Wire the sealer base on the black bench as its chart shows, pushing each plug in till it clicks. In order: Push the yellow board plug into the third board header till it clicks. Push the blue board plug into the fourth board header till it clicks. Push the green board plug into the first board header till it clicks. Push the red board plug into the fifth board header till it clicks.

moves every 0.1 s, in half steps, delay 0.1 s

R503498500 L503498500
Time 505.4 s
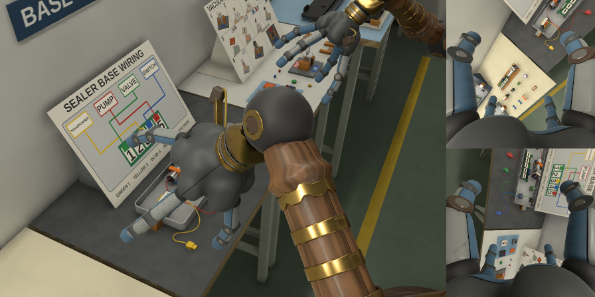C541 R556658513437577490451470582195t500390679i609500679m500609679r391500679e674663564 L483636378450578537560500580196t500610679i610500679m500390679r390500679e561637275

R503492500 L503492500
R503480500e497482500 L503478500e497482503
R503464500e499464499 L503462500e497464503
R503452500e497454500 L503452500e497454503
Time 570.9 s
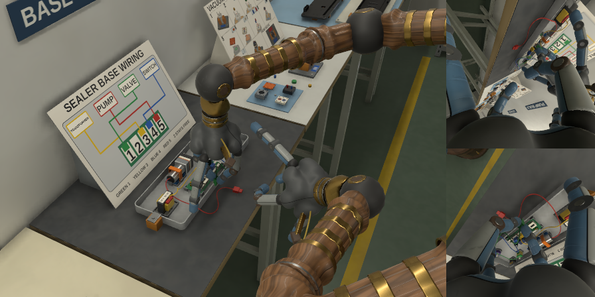C541 R497702455500600501412499547002t500489679i616500677m500511678r384500677e591624500 L530692439448553568421500439028t500524663i646500658m500476663r354500657e515631305

R470514513501500493500
R466514515501500493500
R469514515501498496500
R476510516
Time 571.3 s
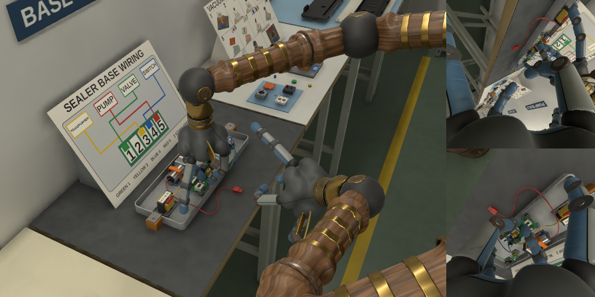C541 R490705458505600502412504547002t500489679i616500677m500511678r384500677e585623492 L530693439448553568421500439028t500524663i646500658m500476663r354500657e515631306

R485508513501500501500 L504498501
R493506510
R499506507
R503504506
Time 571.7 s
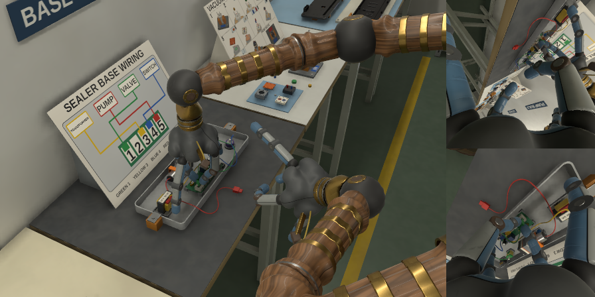C541 R486708461506600502411505546002t500489679i616500677m500511678r384500677e582623487 L530692439448553568421500439028t500524663i646500658m500476663r354500657e515631306

R504504504
R503504503
R503504500
R503506500
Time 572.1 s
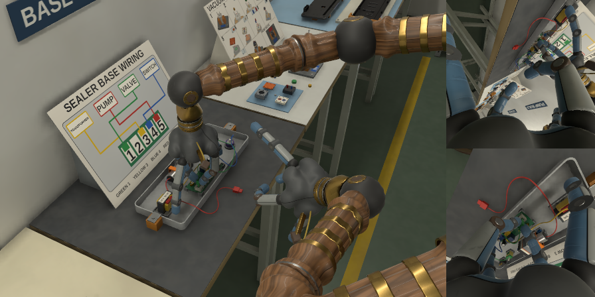C541 R486709462506600502411504546002t500489679i616500677m500511678r384500677e582623487 L530692439448553568421500439028t500524663i646500658m500476663r354500657e515631306

R503510500
R504512501
R504514501
R503516503
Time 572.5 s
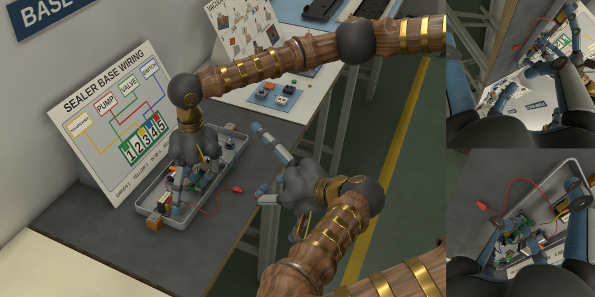C541 R486710462506600502411504546002t500489679i616500677m500511678r384500677e582624487 L530692439448553568421500439028t500524663i646500658m500476663r354500657e515631306

R503518500
R503516500m500473481
hold
hold
R504506501
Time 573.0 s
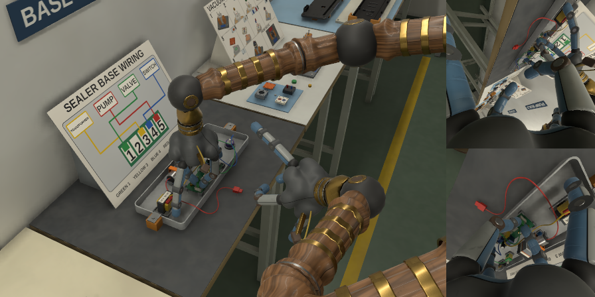C541 R486712462506600502411504546002t500489679i616500677m500511678r384500677e582624486 L530692439448553568421500439028t500524663i646500658m500476663r354500657e515631306

R504502501e493494496
R503498500
R503496500
hold
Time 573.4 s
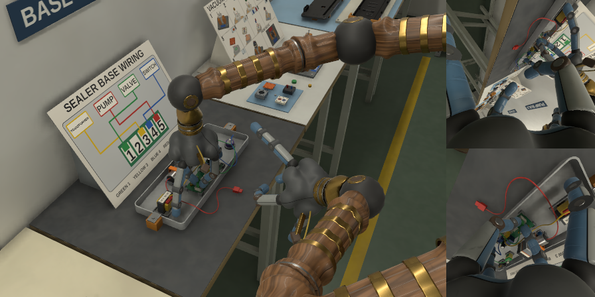C541 R486711462506600503411504546002t500489679i616500677m500511678r384500677e581623487 L530693439448553568421500439028t500524663i646500658m500476663r354500657e515631306

hold
Rt500518488i503500498m500476483r497500498
Rt500507494i515500492m500489492r485500492
R503498500t500494498i524500486m500505499r476500485
Rt500490500i522500486m500510501r479500486
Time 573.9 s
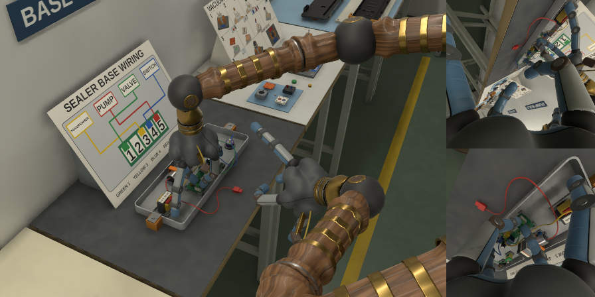C541 R486711462506600502411504546004t500488679i624500673m500511677r376500673e581623487 L530692439448553568421500439028t500524663i646500658m500476663r354500657e515631306

Rt500490501i515500489m501511502r484500489
R504494501r491500493
R504486501t500499500i509500492m500503501r494500495
R504470501t500501500i505500496
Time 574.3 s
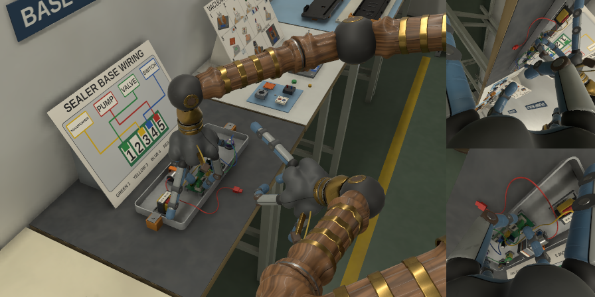C541 R486711462506600503411504546025t500478679i640500663m500522679r356500660e582623487 L530692439448553568421500439028t500524663i646500658m500476663r354500657e515631306

R503450500500500503500i505500496r497500497
R504432501499500504500r497500497
R506416506496502507500e510470532
R504408515496502510500i502500498r497500497e516464541 L503500503
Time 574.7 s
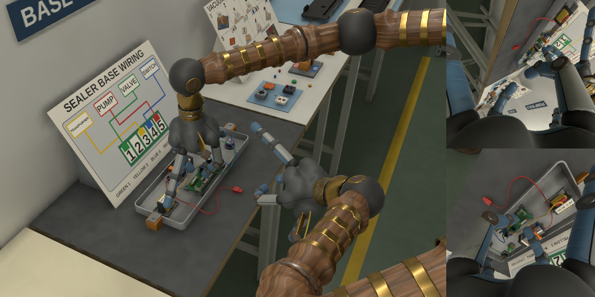C541 R486699462503600502411502546023t500479679i644500659m500522679r359500662e583620491 L530692439448553568421500439028t500524663i646500658m500476663r354500657e515631306

R505416538503500514500r497500497e522464546 L499506510497494497500
R504426559507500518500r497500497 L493514518494486494500
R504436571509500520500r494500494 L486520531493478490500
R504438576510500518500 L482526538491474489500
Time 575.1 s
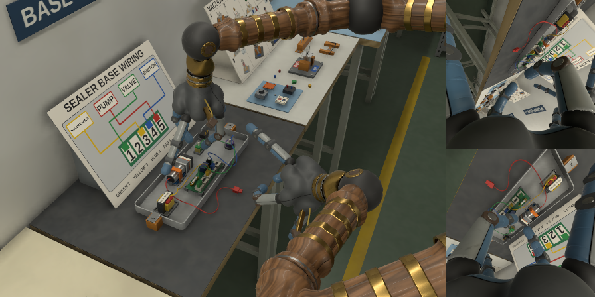C541 R486681471491599505412489547023t500479679i644500659m500522679r361500664e589612503 L529695442446556562425501434028t500524663i646500658m500476663r354500657e515633309

R504440576510500518500 L481528540490472487500
R503440575512500520500e540474545 L479530538490470487500
R504440573512500520500e542474543 L481528537490470487500
R505442569510500518500e539478538 L482528538490472487500
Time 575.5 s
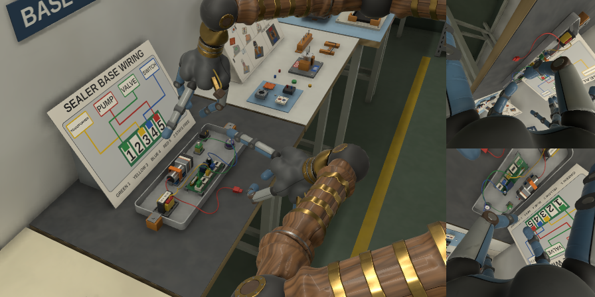C541 R485668489476596513415473545023t500479679i644500659m500522679r360500663e598607515 L523702450440566546441503419028t500524663i646500658m500476663r354500657e518642324

R504456554507500515500 L481528540489472489500
R500472534504500510500 L478528537490472490500
R502486516 L469532534493478490500e515512562
R500492503501500501500 L461534532494484492500
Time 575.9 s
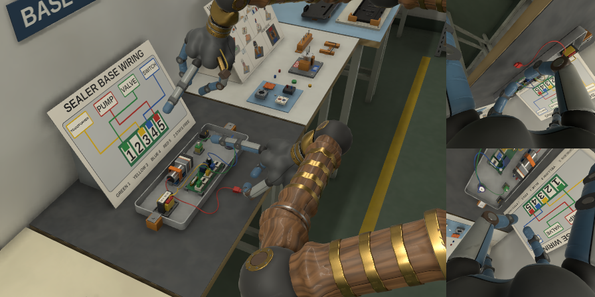C541 R485660500467593517418463543023t500479679i644500659m500522679r360500663e606604522 L518709458439575527460501408028t500524663i646500658m500476663r354500657e522648341

L462526522497490497500
L472518512
L485508504
L496502499
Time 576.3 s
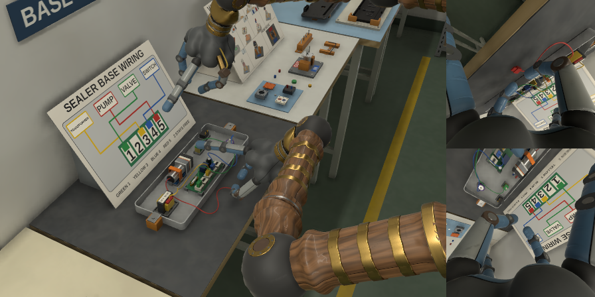C541 R485659500467593517418462543023t500479679i644500659m500522679r360500663e606604522 L510715463439577522466499406028t500524663i646500658m500476663r354500657e524649348

hold
L500498497
hold
hold
R503498497
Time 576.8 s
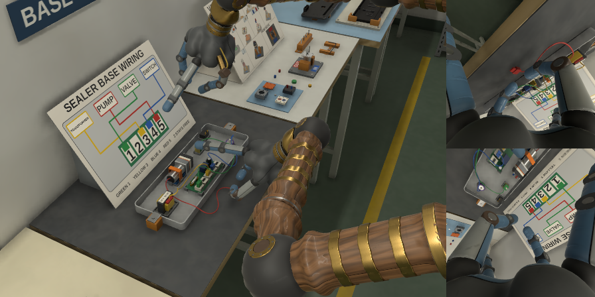C541 R485659500467593517418462543023t500479679i644500659m500522679r360500663e606604522 L510715463439576522465500406028t500524663i646500658m500476663r354500657e524649348

hold
hold
L500496497
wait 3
L499506499t500499500m500502499
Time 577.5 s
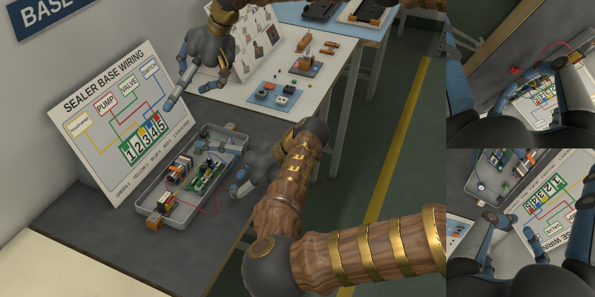C541 R485659500467593517418462543023t500479679i644500659m500522679r360500663e606604522 L510715463439576522465500406028t500524663i646500658m500476663r354500657e524649348

L497512500501502499500t500497498i497500502m500505497r503500503
L497516500t500499500i500500499m500501499r500500501
L499518499t500498499i499500501m500503498r502500502
L501516499t500499501i503500498m500500501r499500499
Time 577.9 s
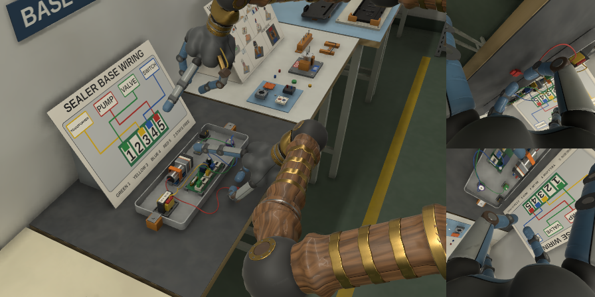C541 R485659500467593517418462543023t500479679i644500659m500522679r360500663e606604522 L509718463440577523465500406023t500522662i643500659m500479661r355500658e524650347

L501512499t500499500i501500500m500501500
L501508499t500498499i495500504m500504499r501500501
L501506499t500500501i499500500m500500501r497500497
Lt500500501i501500499r497500497
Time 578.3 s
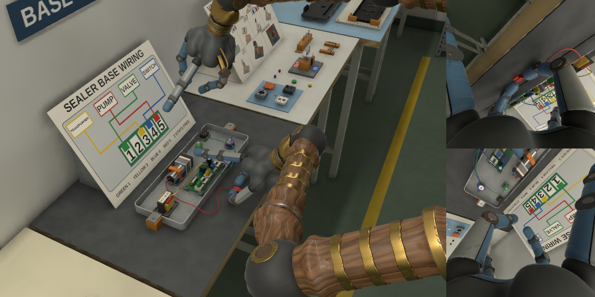C541 R485659500467593517418462543023t500479679i644500659m500522679r360500663e606604522 L509721463440577523465500406021t500521662i645500659m500480661r357500660e525651347

Lr497500497
Lt500501502m500498501r496500497
hold
L501502499501500501500t500499501m500501501r498500498
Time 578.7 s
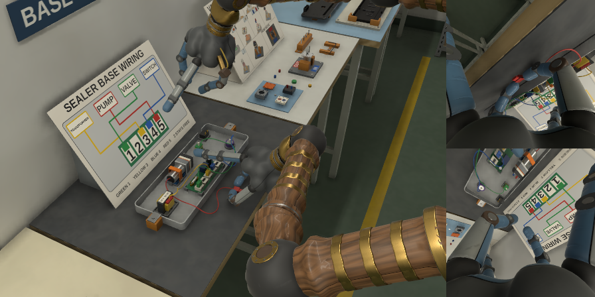C541 R485659500467593518418462543023t500479679i644500659m500522679r360500663e606604522 L509721463440577523465500407020t500520662i646500657m500481662r356500660e525651347

L501504499504500513500t500496501m500504501
L501504499507500521500e506504506
L503502500507500515500t500496501m501504500
Lt500496501m501505500
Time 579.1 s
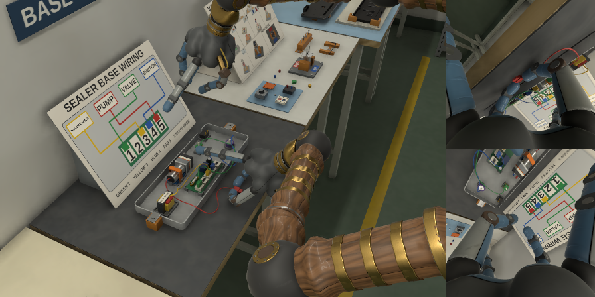C541 R485659500467593518418462543023t500479679i644500659m500522679r360500663e606604522 L509721463434571525465500407015t500517662i646500657m499483663r354500658e525652347

Lt500500499m501502498
Lt500498498i496500503m501505496r504500504
Lt500496496i493500506m501508493r507500506
Li492500506m501507495r508500506
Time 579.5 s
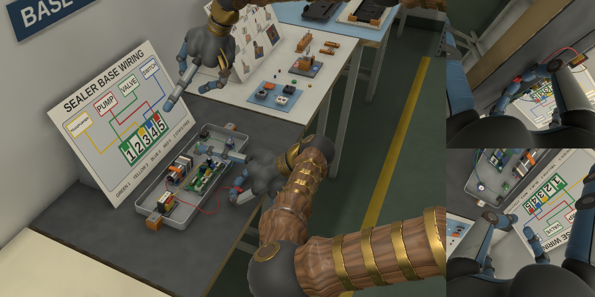C541 R485659500467593518418462543023t500479679i644500659m500522679r360500663e606604522 L508721463432569526465500406013t500516662i645500658m499484663r355500658e526652347

L503496497i492500506r508500506
L504486499i492500506m500506496r508500506
L511468494t500497498i492500505m500505497r508500505
L522452488t500499500i492500505m500502499r508500505
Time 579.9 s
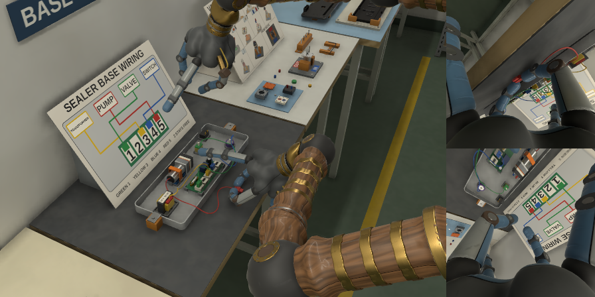C541 R485659500467593517418462543023t500479679i644500659m500522679r360500663e606603522 L509720463432569526464500407011t500516661i636500666m500485662r364500666e525652347

L530430487i492500505r507500505
L528412488500500503500t500498499i494500504r506500504e483474506
L518408493502500510500i494500503m500504498r506500503e480466512
L508414500507502518500t500497498i494500503m500505497r503500501e483468514
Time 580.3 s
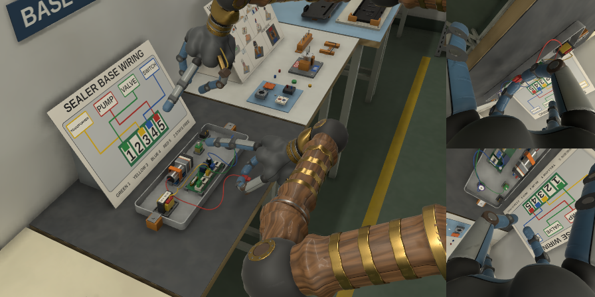C541 R485659500467593518418462543023t500479679i644500659m500522679r360500663e606604522 L514705461432568527464501407012t500516662i626500672m500484662r373500672e523648346

L504426507513504532500t500496497i494500503r504500502
L504436510518504545500i495500503m500506496r506500503
L507442510521506551500t500496497i495500502
R506498497 L507448510523506551500t500496497m500507495r505500502
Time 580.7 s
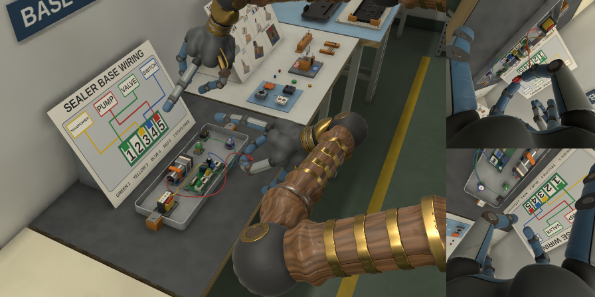C541 R485659500467593517418462543023t500479679i644500659m500522679r360500663e606604522 L515688462420549534461500408012t500516662i620500675m499485662r379500675e520642349

R522498486497500494500 L506466508523504551500i498500501m500507496e503490534
R541500473493500485500 L503486506523502551500e516516527
R562500460488500478500 L504494504525502549500e531548511
R577502447485500472500 L506498503525502549500e540566499
